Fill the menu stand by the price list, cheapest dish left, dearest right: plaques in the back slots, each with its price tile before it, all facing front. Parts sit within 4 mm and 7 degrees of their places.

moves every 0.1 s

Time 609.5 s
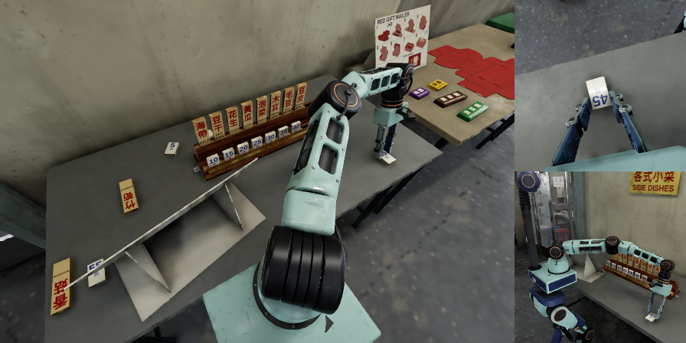C553 R625660393518594471414500449041e546581357

R495481504503501503500
R480477515513502509500
R463475527524503516500
R451474531532504520500e480444490
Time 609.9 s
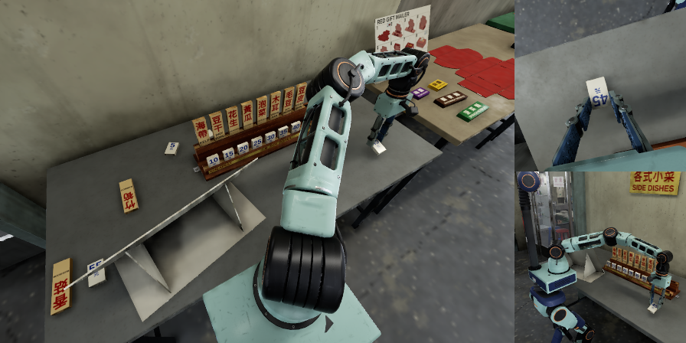C553 R616651400504599490413499452041e542568355

R448474529536504523500e483443483
R447473525537503523500e493446478
R448473522538502523500e502452474
R448474519538502523500e511463475
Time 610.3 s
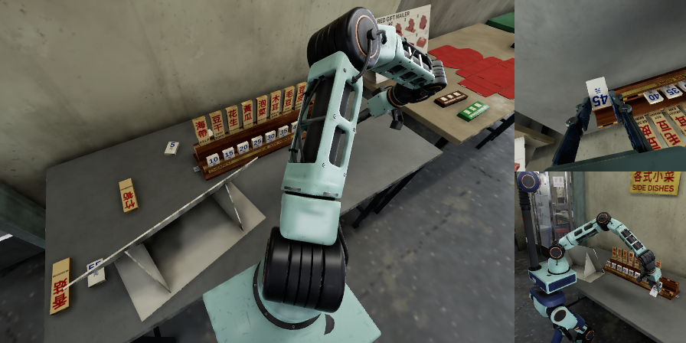C553 R591638412471582550411496455041e538545347

R447476516538501524500e518477480
R448481512538500523500e523494489
R449489510536500522500e526512499
R456503510530499518500e525529509
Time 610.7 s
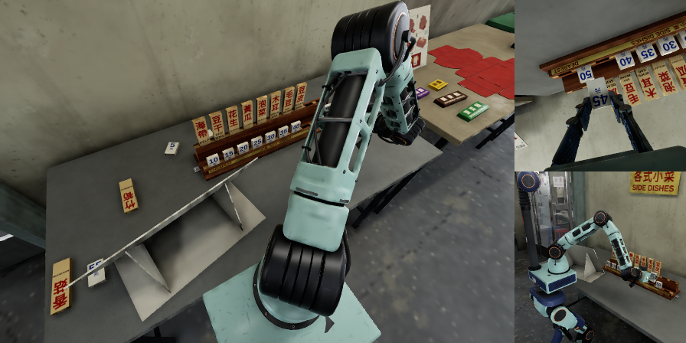C553 R571631417454539580412493453041e545540341

R464517510523499514500e521540516
R476524509514500509500
R487524507507500504500
R493518505
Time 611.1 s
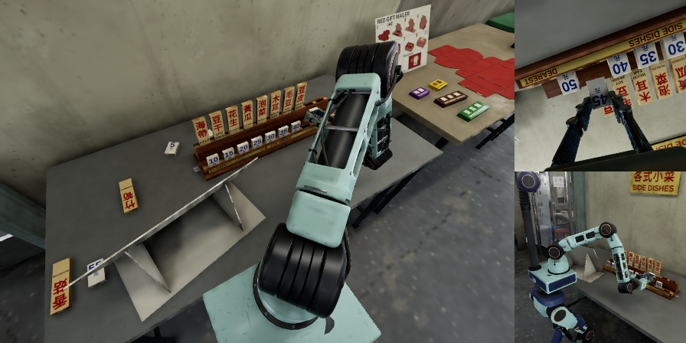C553 R559641422450512586414492450041e552555347

R497510503
R499504501
hold
hold
hold
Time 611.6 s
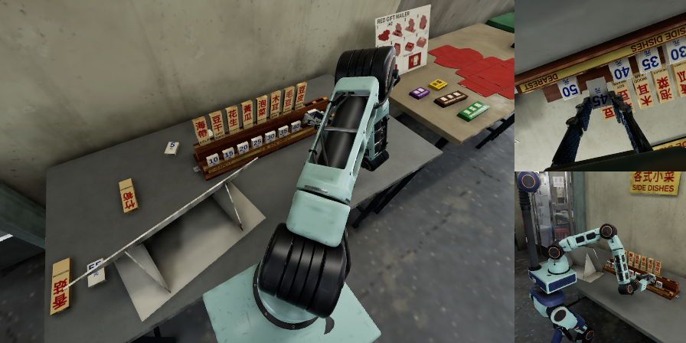C553 R558642422450512586413492450041e552557348

hold
R499506500499500501500
R498512500499499501500
R499514500
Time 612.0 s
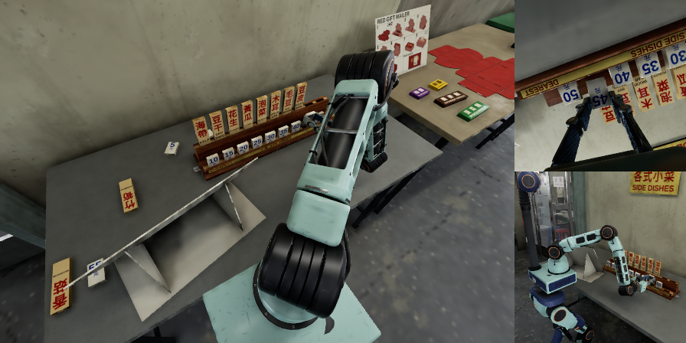C553 R558646422449512585414491450041e553559349

R500511499
R503507498
R506504498499501499500
R503504500496501494500
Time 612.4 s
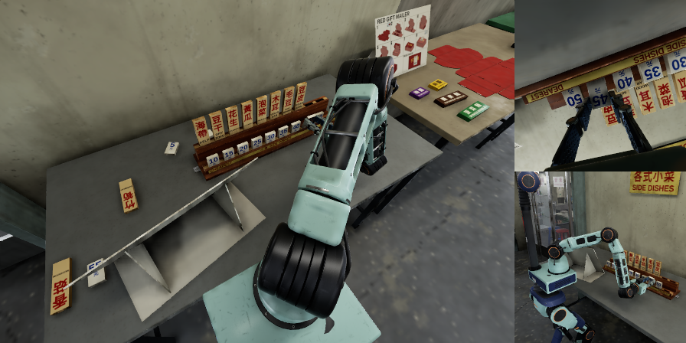C553 R559648422450513585414492450041e554562349

R497503502493501490500
R495505503490501488500e475480502
R496504503491500490500
R497504502493500493500
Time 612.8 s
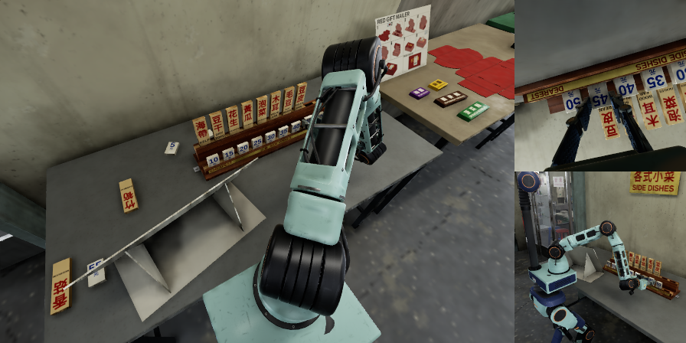C553 R557650423453531583413499451041e546554350

R498505502495500497500
R499505501497500499500
R499503500
R499502500
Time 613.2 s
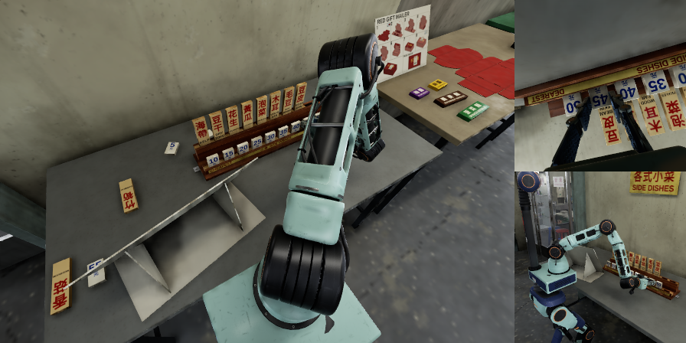C553 R557651424454534582413499452041e543553350

hold
hold
R500500500500500500500
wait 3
R500500500500500500510
R500500500500500500506
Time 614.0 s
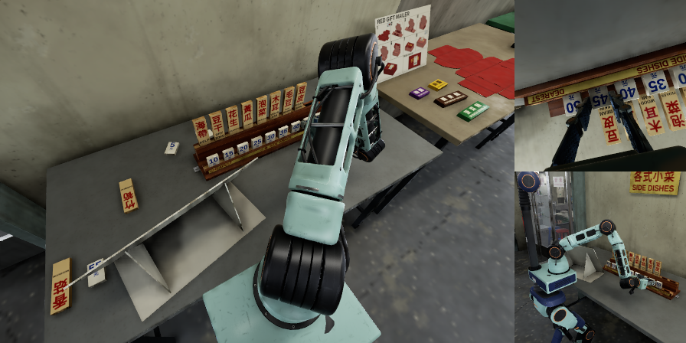C553 R557651423454534582413499452041e543553350

hold
hold
R500500499
R501500497
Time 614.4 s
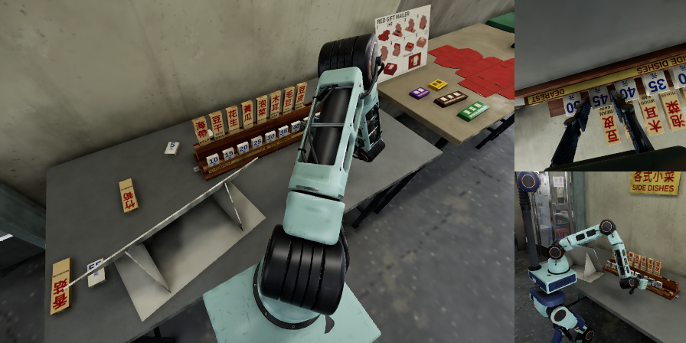C553 R557651423454534582413499452047e543553350

R504498492
R509496485
R510493481499499500500
R507490481498499499500
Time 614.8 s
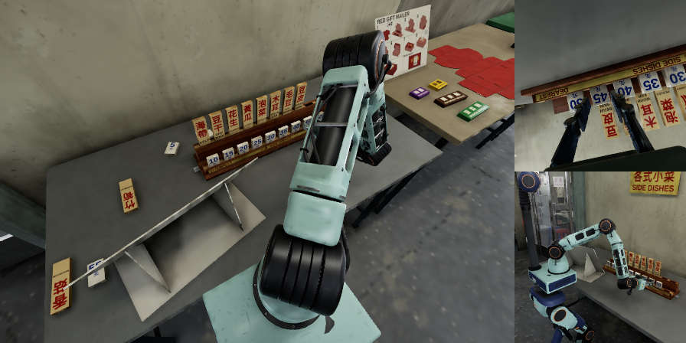C553 R559650419454535582412499452047e545551348

R494487480494498497500
R473484477486495494500e465461487
R454481474480493491512e447449478
R445482471479492490500e442447469
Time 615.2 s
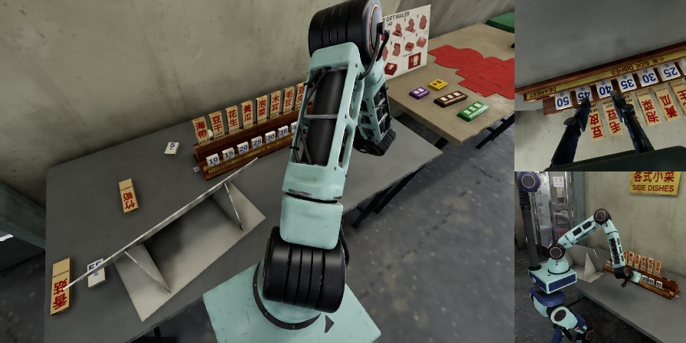C553 R553644409453548574415497448047e532536342

R443485468480493490500e445451461
R443487467482494490500e451457456
R443488467485495491500
R442489467487495492500
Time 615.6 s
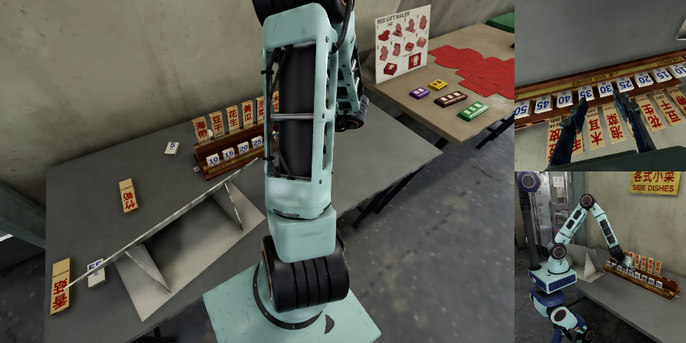C553 R526637394457575551419494441059e512516323

R442491468488496493500
R441493469490498494500
R440494470492499495500
R440496470494499496500
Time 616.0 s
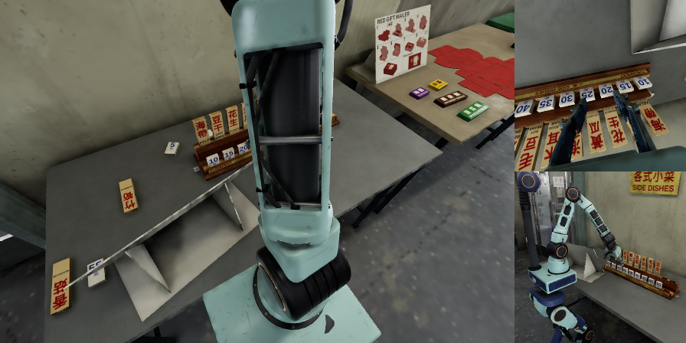C553 R500633381463585538421493440059e505506302

R441498472495499496500
R440499473496500497500
R438501474498502499500
R437503474499503500500
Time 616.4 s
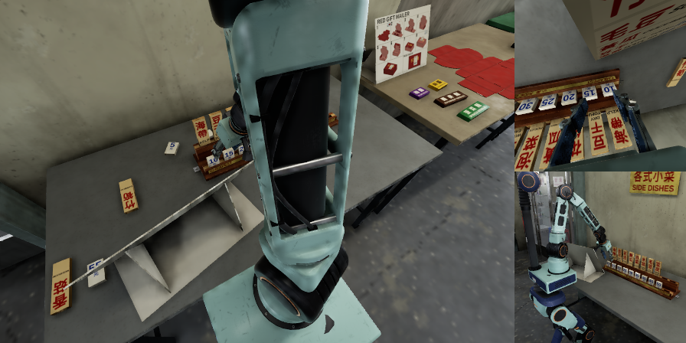C553 R474633370468588534420494441059e503503290

R438505477500502500500
R438507479501502500500
R438509480502503501500
R439510481504504501500
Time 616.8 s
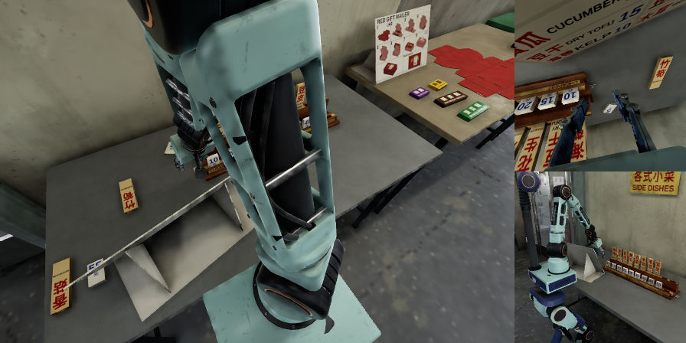C553 R447636361470588537417495444059e494505288

R443511483504504501500e477509507
R448510486504503502500e482510514
R455509490504503502500e480511512
R451511490504503503500e471514508
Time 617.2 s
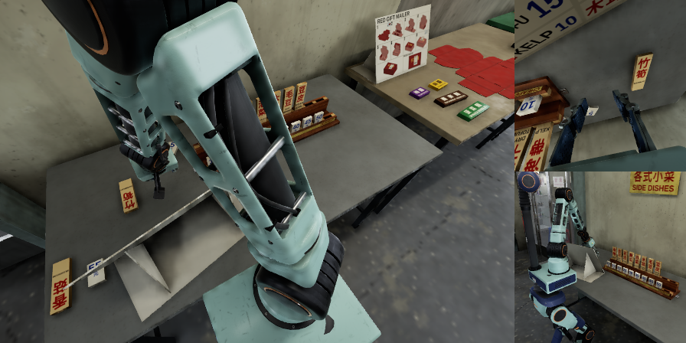C553 R425642355471585545414498448059e483509291

R444516489505503503500
R441520490507503503500
R442523491507503503500
R451522493506502503500
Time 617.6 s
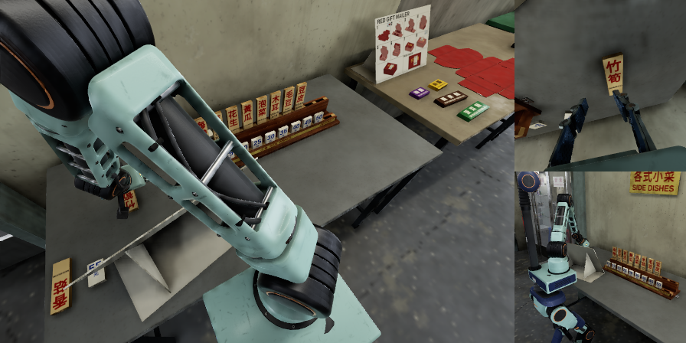C553 R400650350471579553412500453059e464521293

R469517497504501502500
R484510500502501501500
R494505501
hold
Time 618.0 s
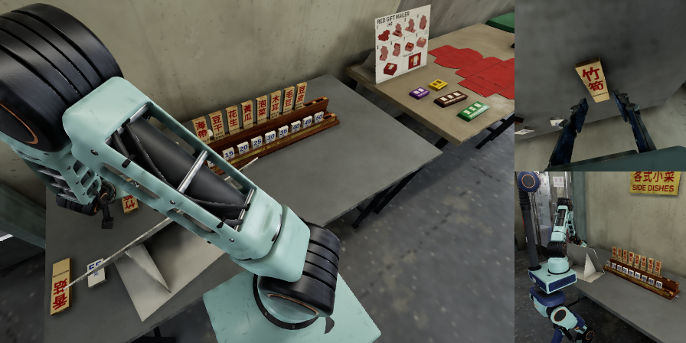C553 R391656349471577557411500455059e456528293

hold
hold
R500500500
hold
hold
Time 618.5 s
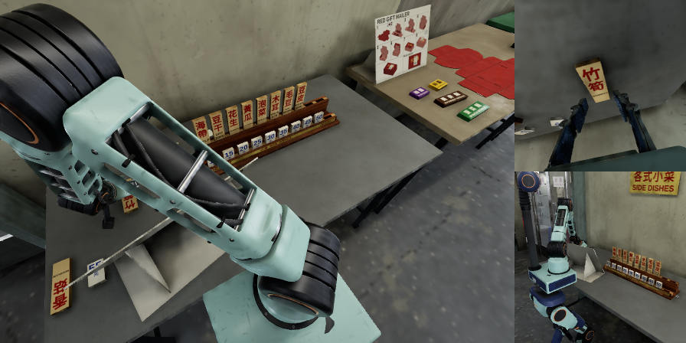C553 R391656350471577557411500454059e456528293

R500508500
R499515500501500500500
R499515501
R499509500
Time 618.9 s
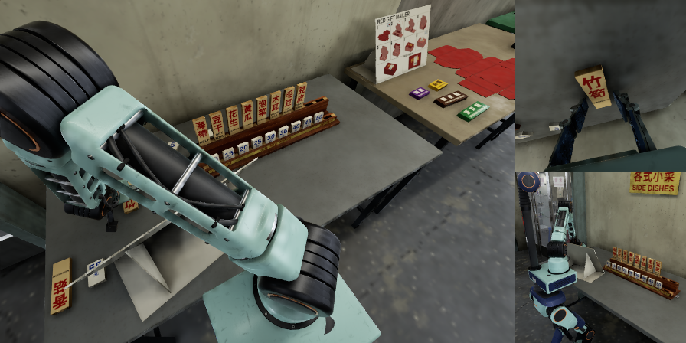C553 R391660350471576558411501454059e454531294

R500503500
R500501500
hold
R500500500500500500471
hold
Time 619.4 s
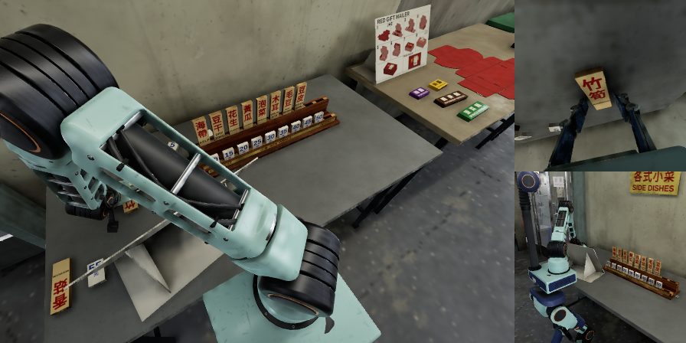C553 R391661350471576558411500454058e453531294

hold
hold
hold
hold
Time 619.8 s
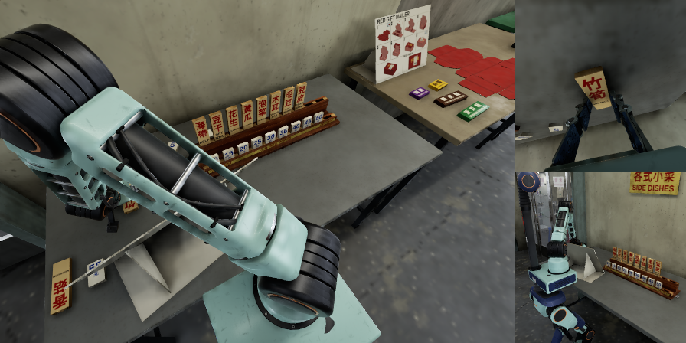C553 R391661350471576558411500454041e453531294

hold
hold
R500497500
R501492500
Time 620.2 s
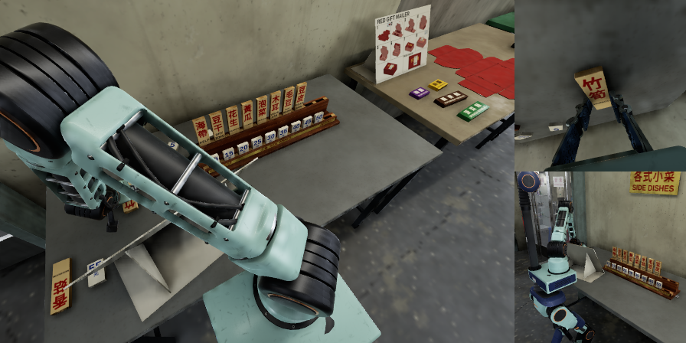C553 R391661350471576558411500454041e453531294

R502486500
R506480502499498499500e513485494
R521475509498492496500
R536470516497484493500
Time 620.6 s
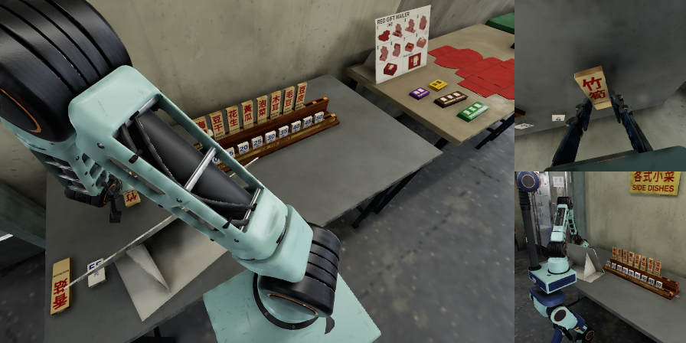C553 R395653351470578555414502450041e460524293

R543472518496478492500
R542477516495474491500
R541480515496472490500
R541480515497471489500
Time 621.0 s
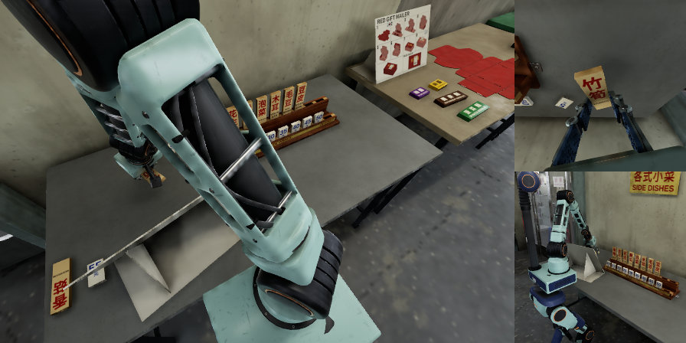C553 R415640359462586535443508418041e477513293

R548479517498468487500
R555478520500465486500
R560477523501462485500
R560478524503461485500
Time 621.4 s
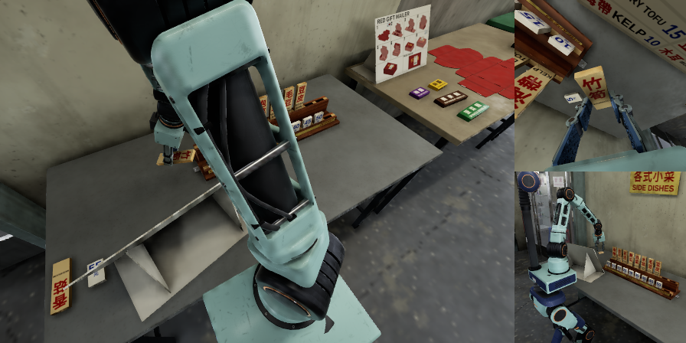C553 R438631367467593515495515401041e486508294

R560479524504462485500
R559479525506463486500
R559481526508464487500
R559482528509464488500
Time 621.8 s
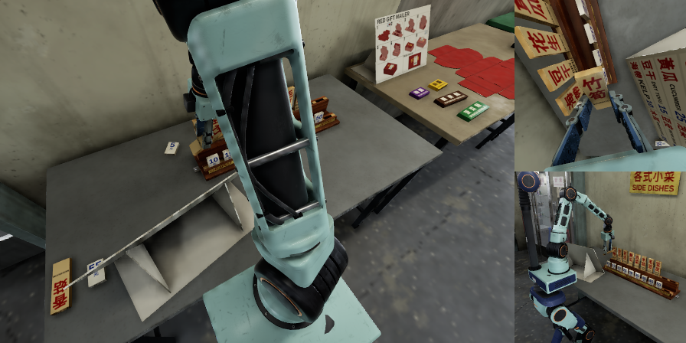C553 R464622377479597509551519416041e494507297

R559482529510464489500
R557483529511465490500
R555485529512467491500
R554486529512469493500
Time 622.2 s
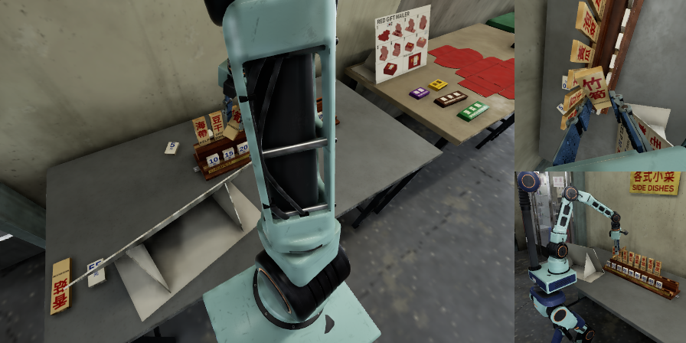C553 R485616387485598515584520450041e502506299

R551488528512471494500
R549489528512473495500
R547491527512475496500
R545492527511476498500
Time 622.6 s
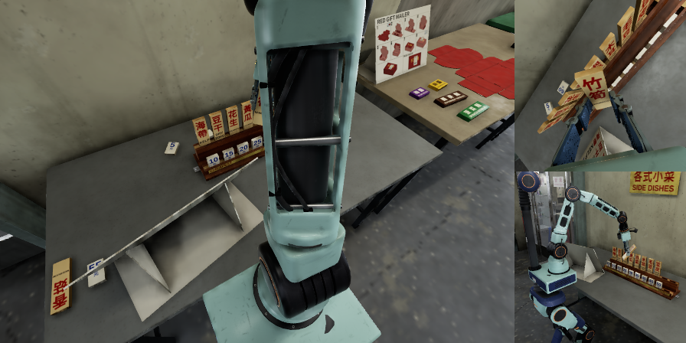C553 R509610400483595526598519496041e509506303

R545493527511477499500
R546495528512478499500
R548497530513480500500
R549499533513481500500
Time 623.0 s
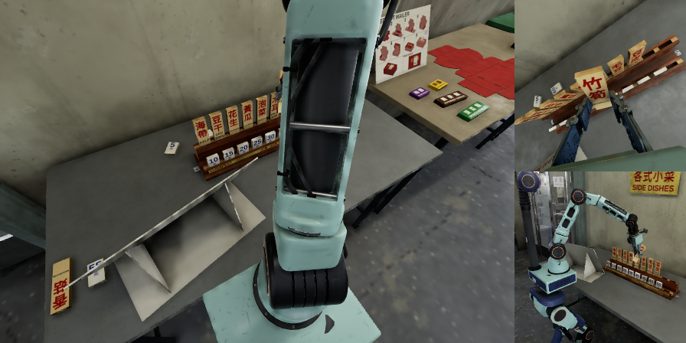C553 R530609413474590535594516529041e518509311

R551502536514485501500
R553506538514489501500e531523532
R552511540514493501500
R547518540513497501500
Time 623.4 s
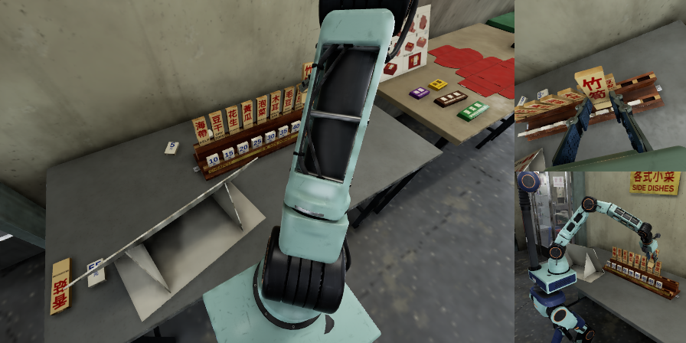C553 R552612429466582546588511547041e532519326

R540526538511500500500
R531531535508500500500
R517529525505500499500
R506523515
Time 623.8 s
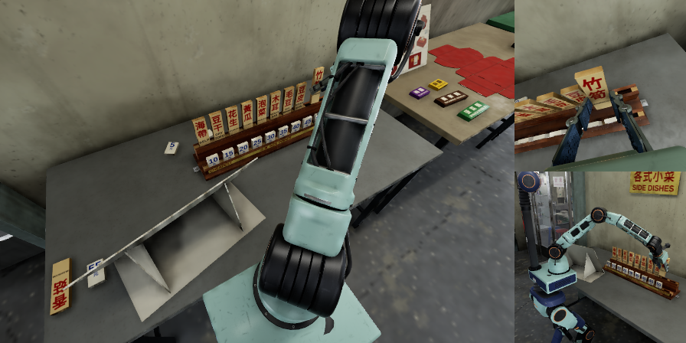C553 R564625441465577553587506548041e543533336

R501514507
R498507503
R498503501
hold
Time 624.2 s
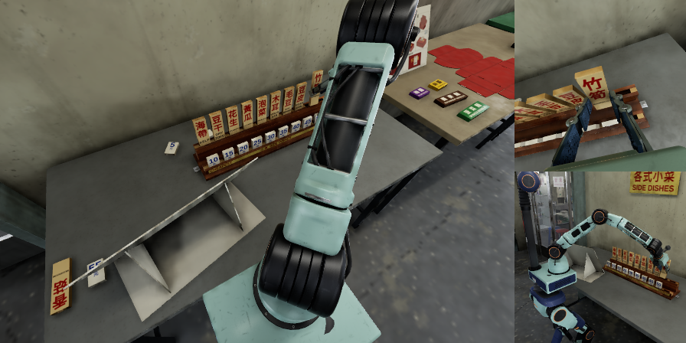C553 R564627443466577554588505548041e544536338

hold
hold
hold
R495502509
R491504516499500500500
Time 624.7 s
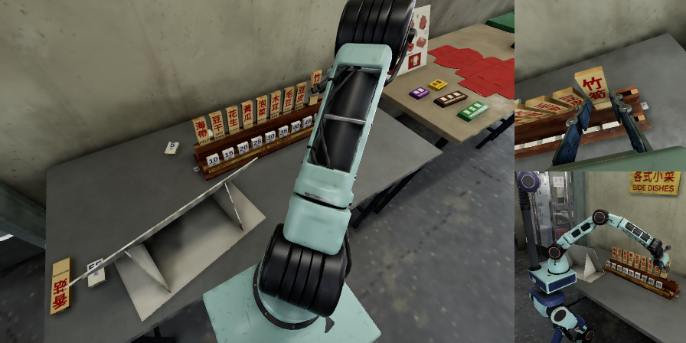C553 R563627444466577554588506548041e544536339

R492506514
R497505507
R500506502
R500508501
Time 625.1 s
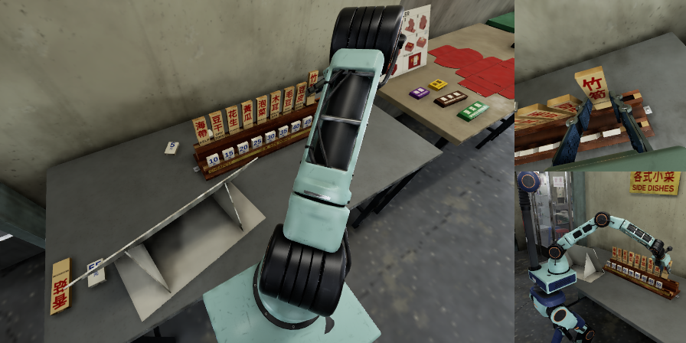C553 R561630448466577553588506548041e543540342

R500507504
R501504506501500500500
R501506502504500500500
R501505497509500501500
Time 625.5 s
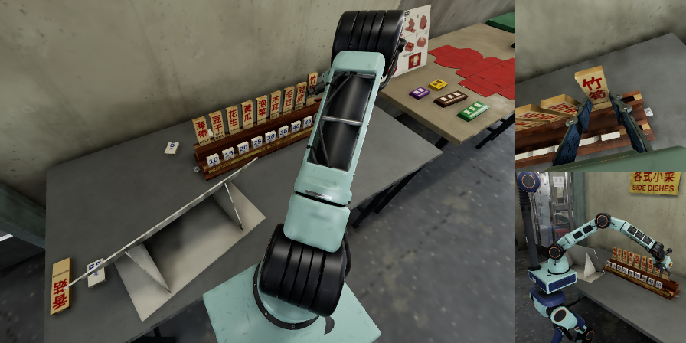C553 R561633449466575556588504548041e544541343

R502505495511500502500
R502507494509500502500
R502508495507500502500
R502507496505500502500
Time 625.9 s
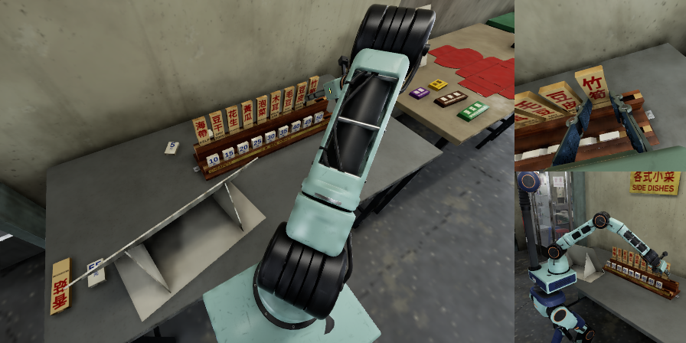C553 R561636447463566566588501548041e551539338

R501506498
R501504499
hold
R500501499
hold
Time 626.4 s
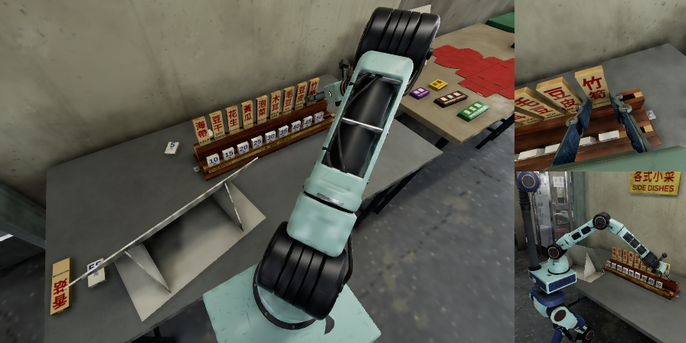C553 R561637447463565567588501548041e553540338

hold
R500501499499500500510
R500501499499500500506
R500500500
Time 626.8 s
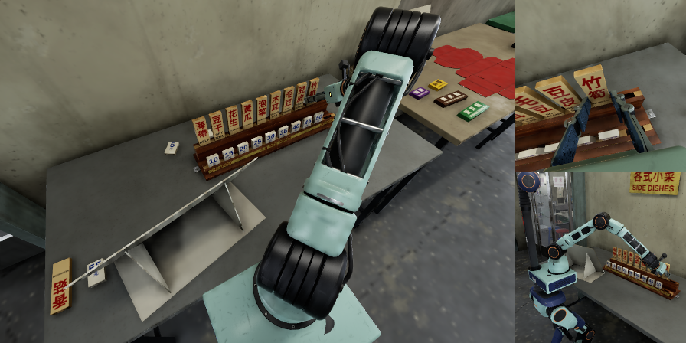C553 R562638446463565567588501548047e553540338

hold
R500499499
R502497497e497497500
R505493492
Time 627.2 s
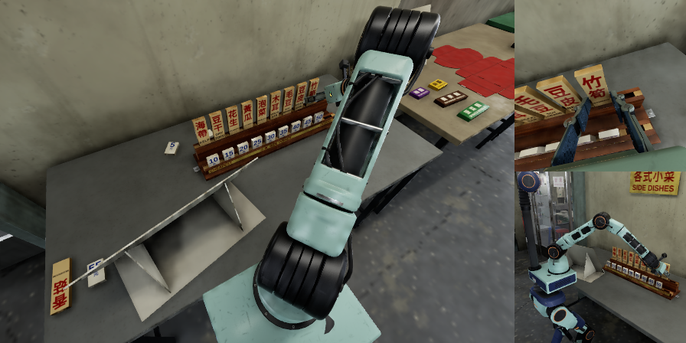C553 R562637446463565566588501548047e552539338

R508490486
R509485481
R505480479
R493475474498500498512
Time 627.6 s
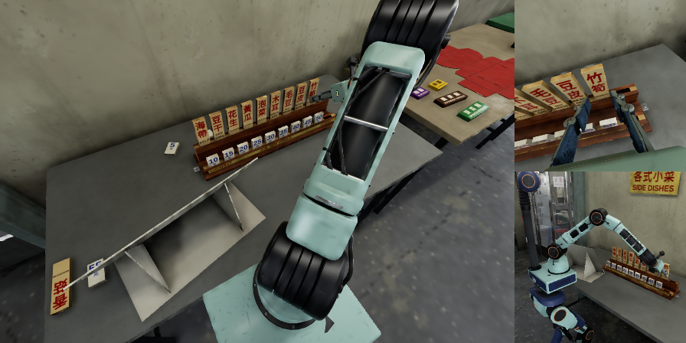C553 R565631438463565567588501548047e552533332

R477472467496500496500
R461473462494498495500
R454478460492496494500
R451485461490492493500
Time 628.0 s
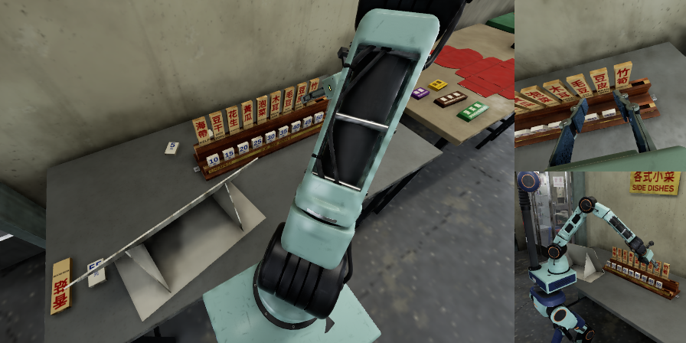C553 R553621425466571562587498549059e539516319

R447488460489489492500
R447492460490486491500
R447495459490484491500
R446497459490483491500
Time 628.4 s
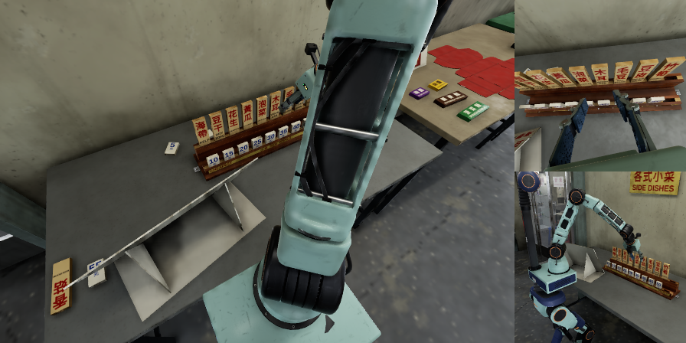C553 R528616406467584544575495565059e526507307

R447499459490482490500
R447501459491480489500
R447502458492479488500
R447503458493479488500
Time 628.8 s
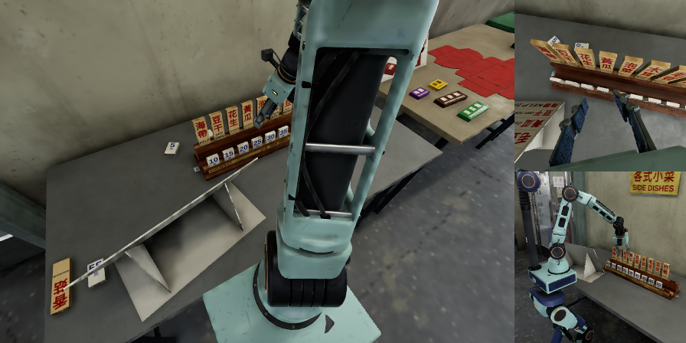C553 R506616388472593524554494584059e518504297

R447505457494478488500
R449506458495477487500
R450506459496477486500
R449508458497476486500
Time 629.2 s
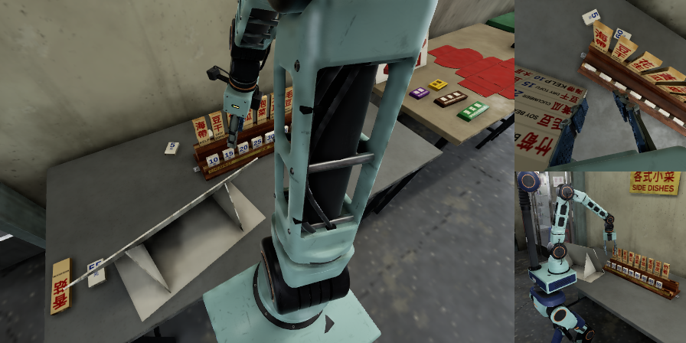C553 R486617373484598512526493596059e512502291

R450509458498476487500
R450510459499475487500
R450511459501474486500
R449512459502474486500
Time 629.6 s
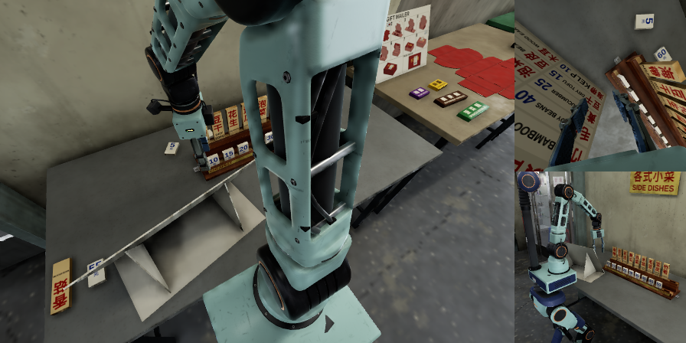C553 R461622353504600508482493598059e505503290

R451512460503474487500
R451513460505473488500
R451514461506473489500
R450514461507473489500
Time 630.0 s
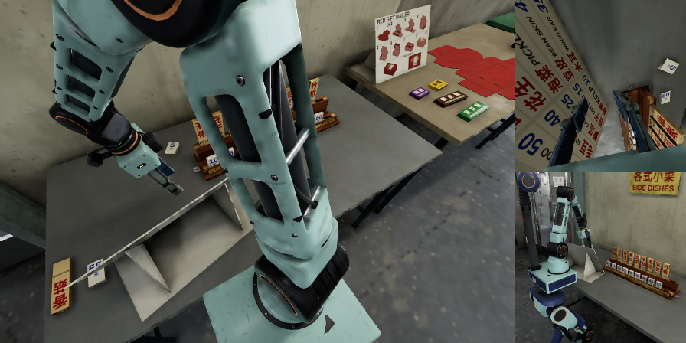C553 R440627336518596519444494582059e491507293

R450515462509472490500
R449516460510471491500
R450516460510472492500e455521483
R451517462511472493500
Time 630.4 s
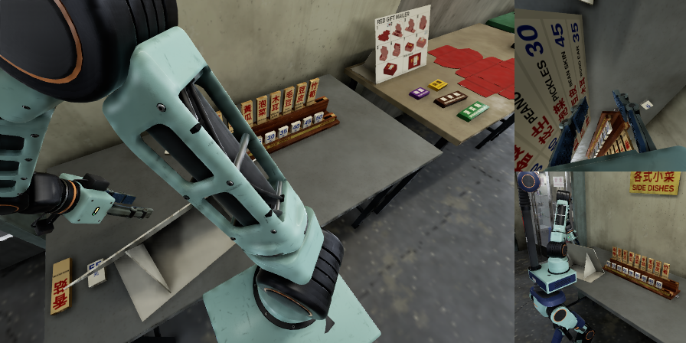C553 R421633321520590538417495556059e472515290

R450518461512471494500
R450518460512471496500
R451518460512472498500
R452518460512472499500
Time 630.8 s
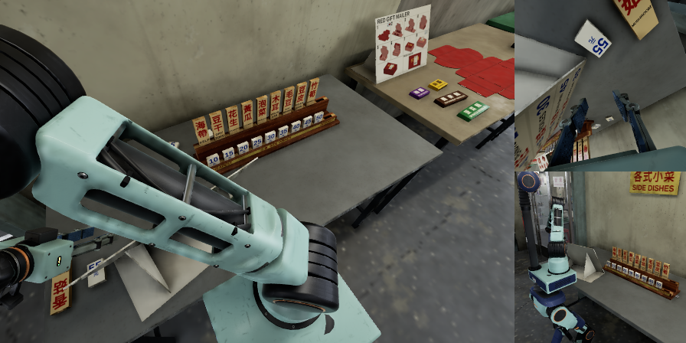C553 R396642302505579562401498510059e454526278

R453520460512471500500
R455521459511471501500
R459522460510473502500
R468519468507478502500
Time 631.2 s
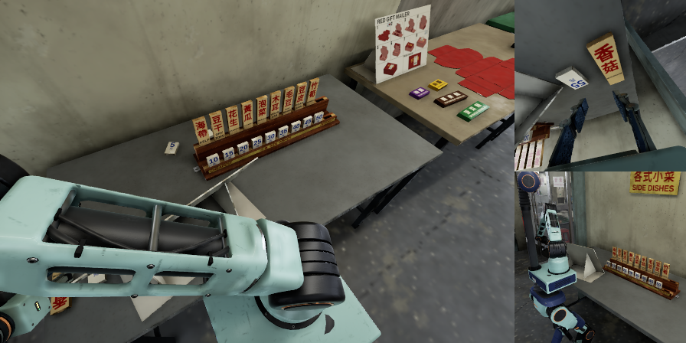C553 R379649287481569570404500474059e444538264

R480515479503485501500
R491509492501493501500
R497504499500497501500
R499501501
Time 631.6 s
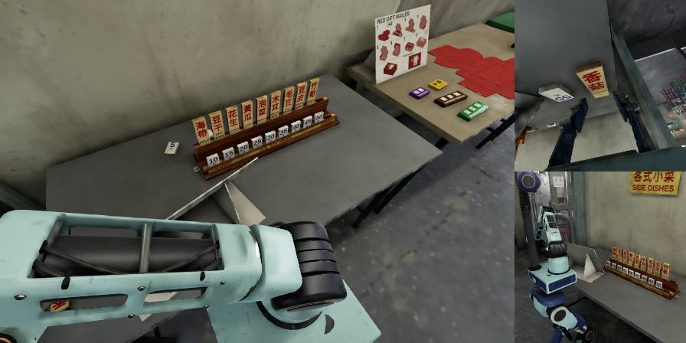C553 R371655278467564569410500456059e442542259

hold
hold
hold
hold
hold
